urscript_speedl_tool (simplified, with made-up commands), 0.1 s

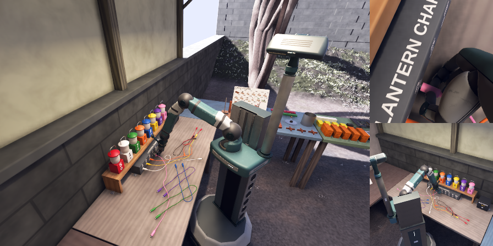R -234 970 1101, -57 72 -38, 32 63 71, 0, tips 17 37 105, 19 57 107, 6 45 63. Base. Camera 1752, 1 51 86, 100 -2 0

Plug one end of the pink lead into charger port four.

speedl(in_tool([0.006, 0.000, 0.002, 0.00, 0.00, 0.00]), a=5)
rq_move(253)
set_thumb([-0.010, 0.005, 0.010])
set_index([0.005, -0.004, -0.012])
set_middle([0.000, 0.000, 0.000])
set_base([-0.003, 0.000, -0.01])
